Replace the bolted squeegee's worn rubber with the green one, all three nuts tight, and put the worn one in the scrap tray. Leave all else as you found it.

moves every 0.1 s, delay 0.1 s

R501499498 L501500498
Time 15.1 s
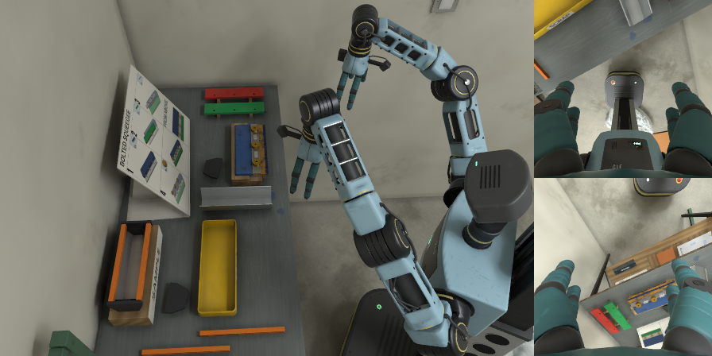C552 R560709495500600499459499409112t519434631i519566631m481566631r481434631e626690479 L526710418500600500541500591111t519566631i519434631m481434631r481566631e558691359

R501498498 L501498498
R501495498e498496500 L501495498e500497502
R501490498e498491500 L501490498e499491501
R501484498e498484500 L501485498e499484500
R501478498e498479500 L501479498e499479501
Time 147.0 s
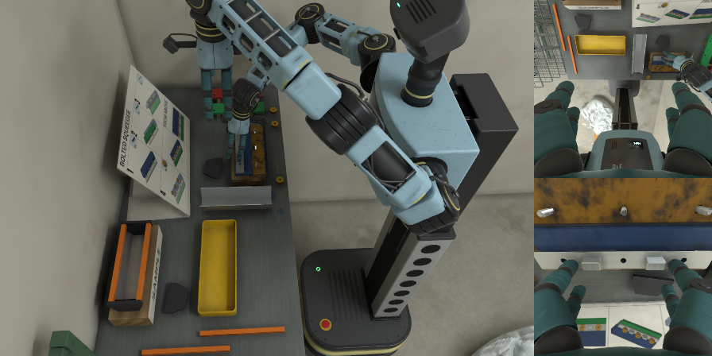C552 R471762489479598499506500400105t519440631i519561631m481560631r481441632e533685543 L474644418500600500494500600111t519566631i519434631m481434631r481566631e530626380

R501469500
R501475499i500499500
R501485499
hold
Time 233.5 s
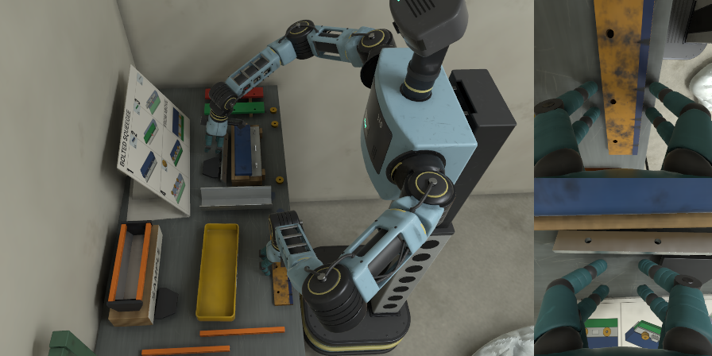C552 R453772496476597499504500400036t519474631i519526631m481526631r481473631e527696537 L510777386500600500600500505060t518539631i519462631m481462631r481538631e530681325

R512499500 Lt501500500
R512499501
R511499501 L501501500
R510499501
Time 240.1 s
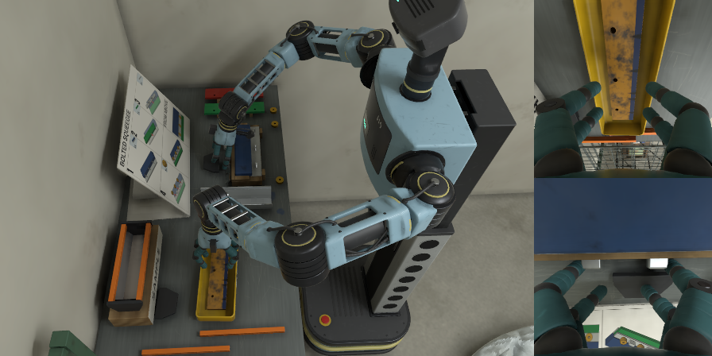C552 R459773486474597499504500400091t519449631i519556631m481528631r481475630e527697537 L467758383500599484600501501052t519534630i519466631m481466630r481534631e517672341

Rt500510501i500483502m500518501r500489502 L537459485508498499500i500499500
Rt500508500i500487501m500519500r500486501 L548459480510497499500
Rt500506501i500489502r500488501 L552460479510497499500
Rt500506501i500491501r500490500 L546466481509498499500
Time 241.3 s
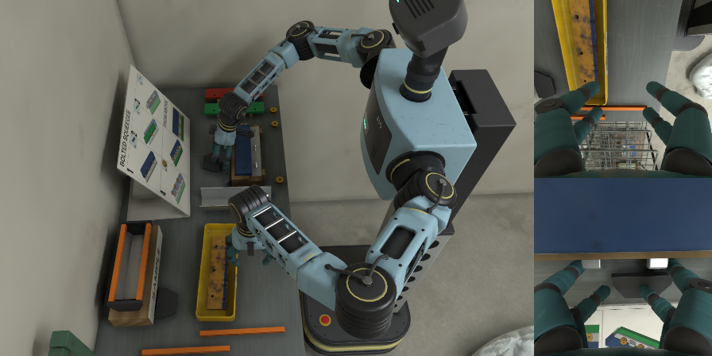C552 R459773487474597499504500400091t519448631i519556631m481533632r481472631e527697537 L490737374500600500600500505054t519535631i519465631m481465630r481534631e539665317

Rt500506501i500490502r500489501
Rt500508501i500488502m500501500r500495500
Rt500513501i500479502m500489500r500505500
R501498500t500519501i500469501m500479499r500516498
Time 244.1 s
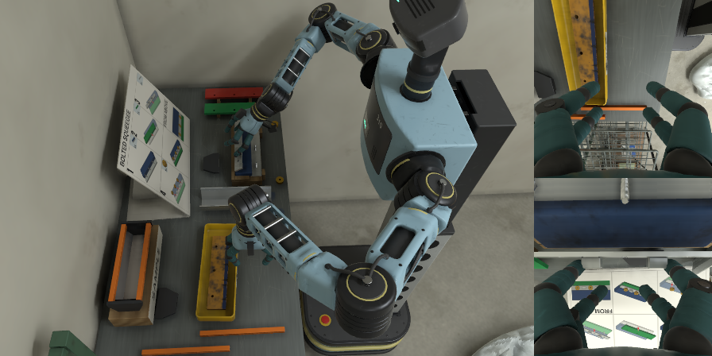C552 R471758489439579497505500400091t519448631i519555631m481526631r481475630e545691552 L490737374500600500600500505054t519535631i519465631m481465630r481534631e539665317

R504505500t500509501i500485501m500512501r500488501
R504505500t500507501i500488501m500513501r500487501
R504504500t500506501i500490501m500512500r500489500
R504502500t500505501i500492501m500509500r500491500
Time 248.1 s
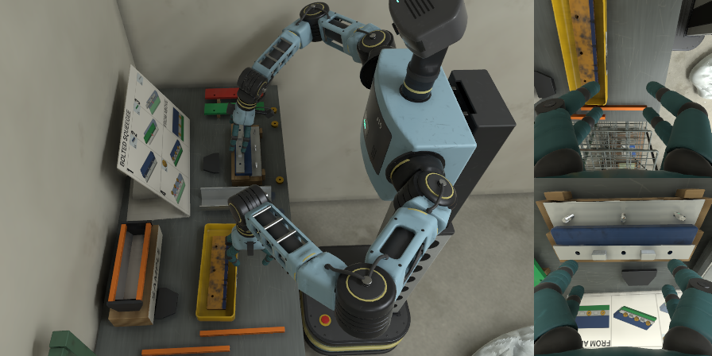C552 R475753489478598499505500400106t519439631i519561631m481560632r481440631e536688548 L490737374500600500600500505054t519535631i519465631m481465630r481534631e539665317

hold
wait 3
R501500501
hold
hold
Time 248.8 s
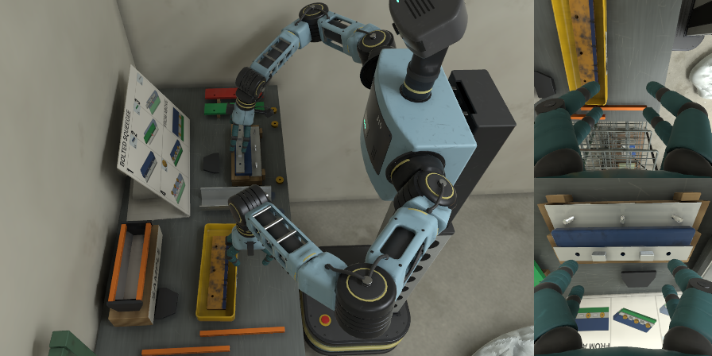C552 R475753489479598499505500400106t519439631i519561631m481560632r481440631e536688548 L490737374500600500600500505054t519535631i519465631m481465630r481534631e539665317

hold
R501499501500498500500t500502500i500498500r500501500
R500499507501487499500t500513500i500487500m500489499r500512500
R499498514501474498500
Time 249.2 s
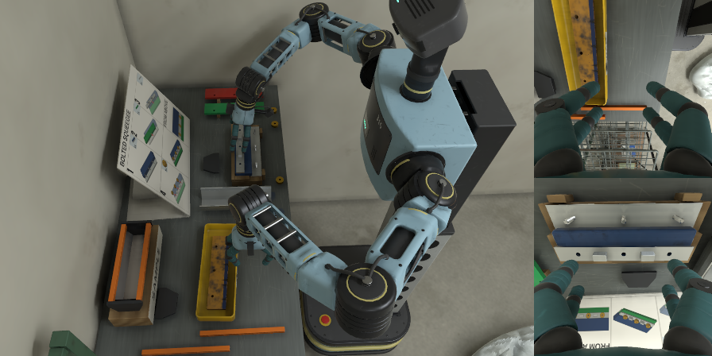C552 R475753490479598498509500400098t519443631i519558631m481558632r481442631e536688548 L490737374500600500600500505054t519535631i519465631m481465630r481534631e539665317

R498496523501456497500t500512500i500488500m500490499r500511500
R497495529501443496500t500512500i500488500m500489500r500511500
R497494533502435496500t500513500i500487500m500488500r500512500
R496494534503432497500t500512500i500488500m500488500r500512500
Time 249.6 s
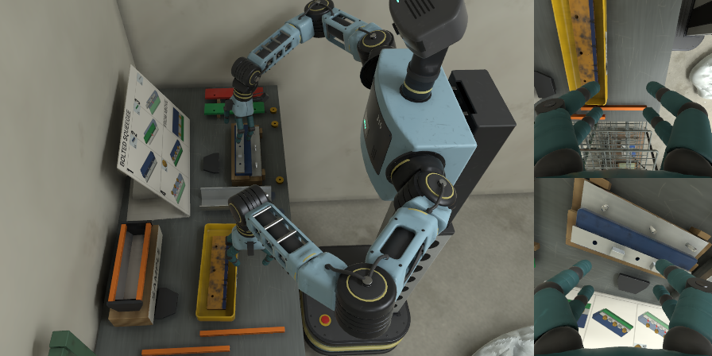C552 R474752498487599490561500420066t519460631i519542631m481544631r481457631e541685551 L490737374500600500600500505054t519535631i519465631m481465630r481534631e539665317

R496494534504430497500t500512500i500488500m500488500r500512500
R496495535504430498500t500512500i500488500m500488500r500512500
R495497535505429499500t500510500i500488500m500488500r500512500e493495497
R494499537505429500500t500505500i500495500m500489500r500507500
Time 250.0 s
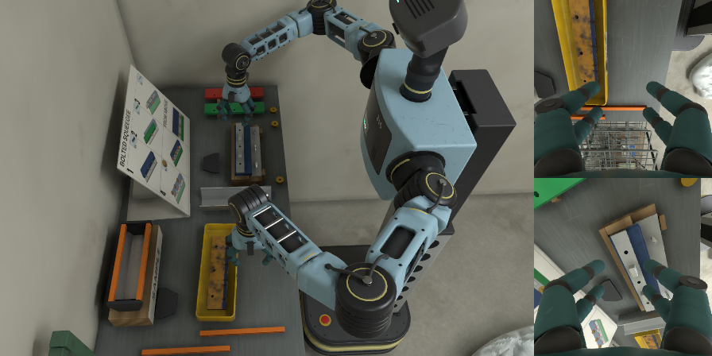C552 R472750509499599488599500487038t519474631i519528631m481530631r481470631e541684551 L490737374500600500600500505054t519535631i519465631m481465630r481534631e539665317

R493502538505429501500t500503500i500495500m500495500r500506500
R492505540505430502500t500501500i500498500r500502500 L501500500
R491508541504430502500t500505499i500491498m500494498r500508498
R490510543504430503500t500501500i500499500m500499500r500502500
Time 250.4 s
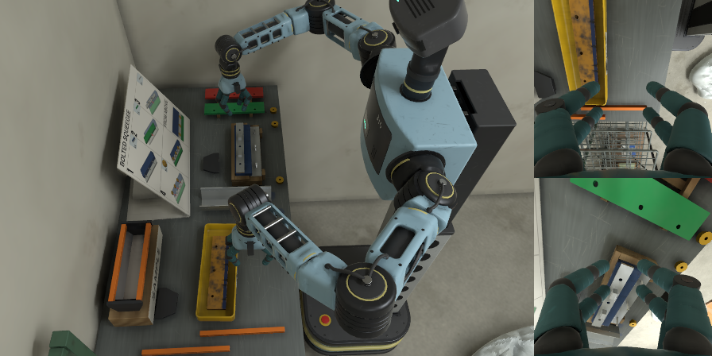C552 R470752522504600494579500562029t519478631i519523631m481524631r481476631e539684551 L490737374500600500600500505054t519535631i519465631m481465630r481534631e539665317

R489512543503431504500t500499500m500499500
R489513542503434505500i500502501
R491512536502445504500
R493509528501457503500
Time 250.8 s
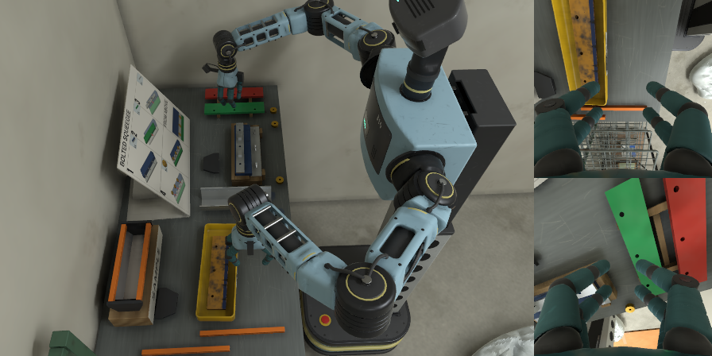C552 R466756536502600499516500599030t519477631i519523631m481523631r481477631e539684550 L490737374500600500600500505054t519535631i519465631m481465630r481534631e539665317

R496506516501474502500
R499502508
hold
hold
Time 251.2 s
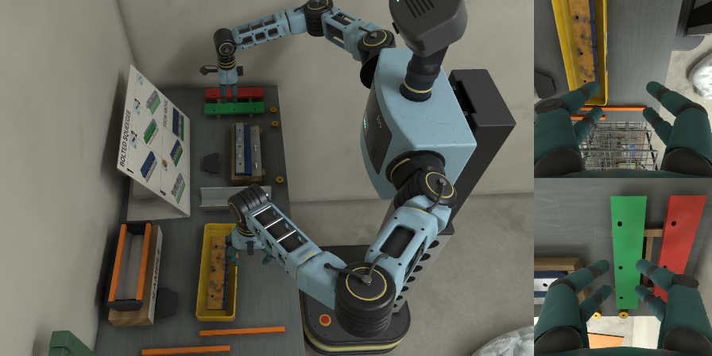C552 R465758541500600500493500600030t519477631i519523631m481523631r481477631e539685550 L490737374500600500600500505054t519535631i519465631m481465630r481534631e539665317

R501499499
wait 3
R501499499
hold
hold
R503512502t500488500i500512500m500512500r500488500
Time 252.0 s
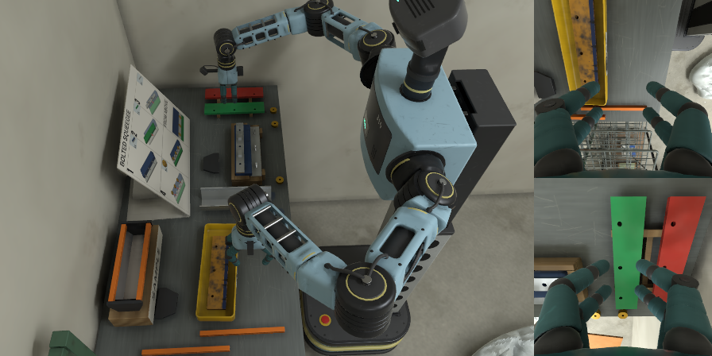C552 R464758540500600500494500600030t519477631i519523631m481523631r481477631e539685550 L490737374500600500600500505054t519535631i519465631m481465630r481534631e539665317

R504524505t500482500i500518500m500518500r500482500
R504532506
R503532505
R502529502
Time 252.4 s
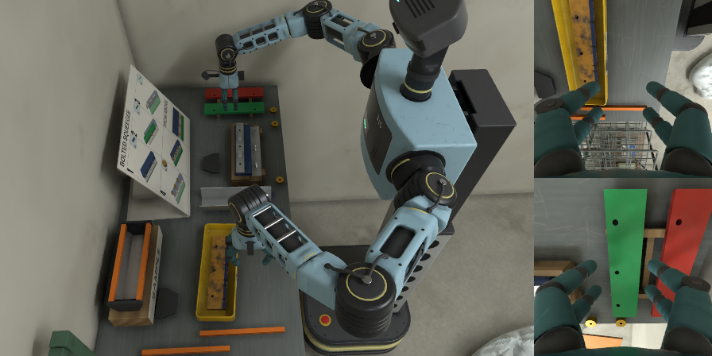C552 R465766542500600500494500600064t519460631i519539631m481539631r481461631e538688549 L490737374500600500600500505054t519535631i519465631m481465630r481534631e539665317

R502526500500501501500
R501517500
R501509499
hold
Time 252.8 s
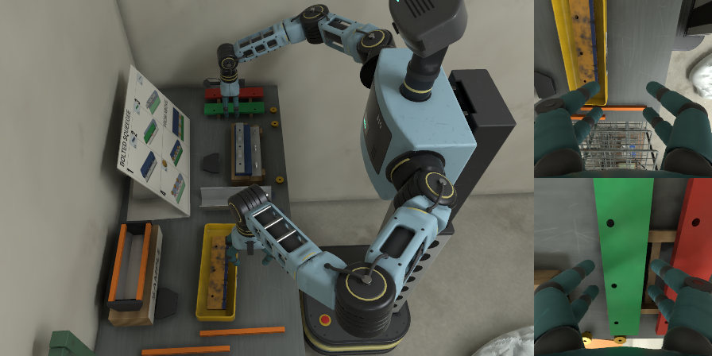C552 R465773542500600500494500600066t519459631i519541631m481541631r481460631e537690548 L490737374500600500600500505054t519535631i519465631m481465630r481534631e539665317

hold
hold
Rt500506500i500494500m500494500r500506500
Rt500512500i500488500m500488500r500512500
Rt500512500m500488500
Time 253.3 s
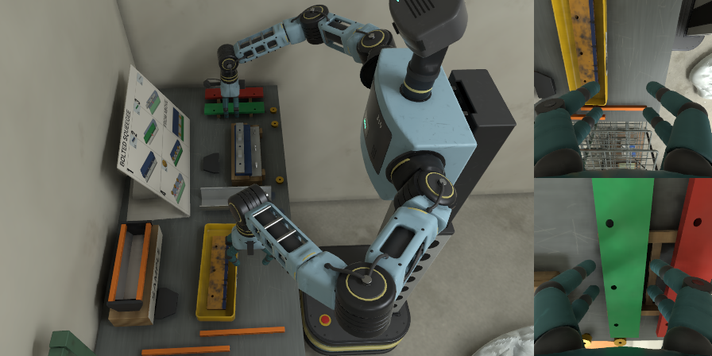C552 R465774542500600500495500600055t519465631i519536631m481536631r481464631e537690548 L490737374500600500600500505054t519535631i519465631m481465630r481534631e539665317

Rt500502500i500496499m500496500r500504499
Rt500508498i500487497m500486497r500513497
Rt500516496i500474493m500474493r500525493
Rt500522494i500468489m500468489r500532489
hold
Rt500520494
Rm500469489
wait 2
R501484499
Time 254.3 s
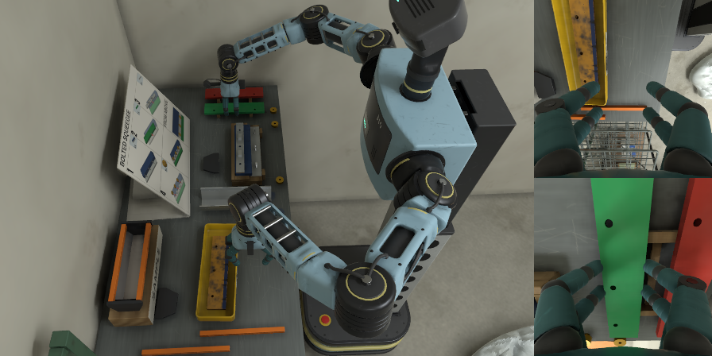C552 R465774542500600500495500600044t519470630i519530631m481530631r481470631e537690548 L490737374500600500600500505054t519535631i519465631m481465630r481534631e539665317

R502468499
R503450497500502500500
R505442492500507500500
R513450478500521500500e512480510
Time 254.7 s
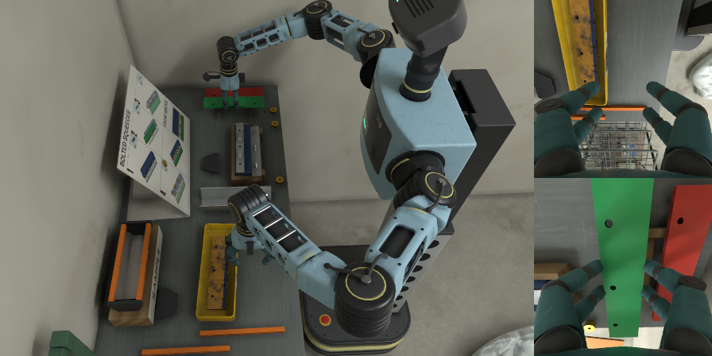C552 R466761542499600500497500600044t519470630i519530631m481530631r481470631e540686551 L490737374500600500600500505054t519535631i519465631m481465630r481534631e539665317

R522465461500537500500
R532482445499551499500
R537492435499560499500
R540497429499565499500
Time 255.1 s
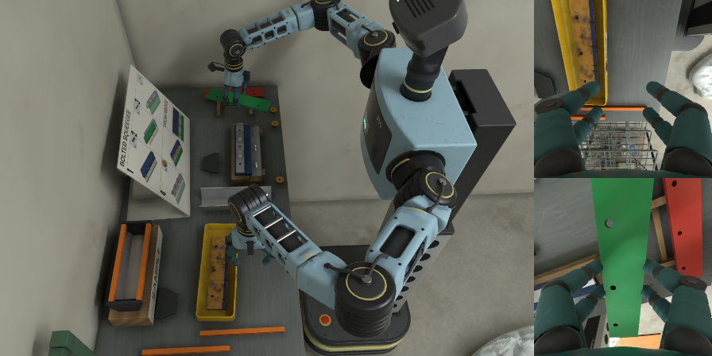C552 R474752527499600501544500590044t519471630i519530631m481530631r481470631e545682554 L490737374500600500600500505054t519535631i519465631m481465630r481534631e539665317

R541499426499566499500
R540500425499566500500
R538502428499562500500
R531509441499550500500
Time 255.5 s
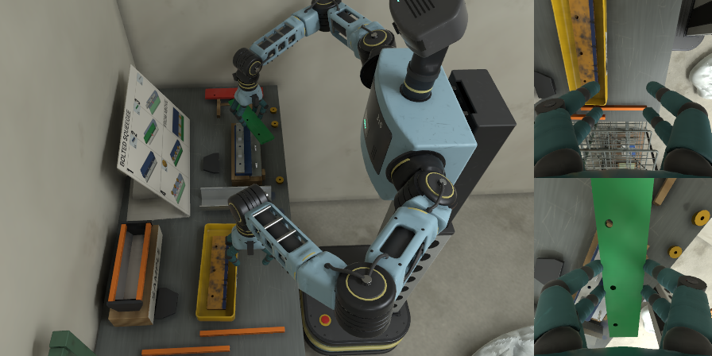C552 R486752503499600501593501537044t519471630i519530631m481530631r481470631e544684553 L490737374500600500600500505054t519535631i519465631m481465630r481534631e539665317

R522516458499535499500
R513524476499519499500
R506526489
R503520496
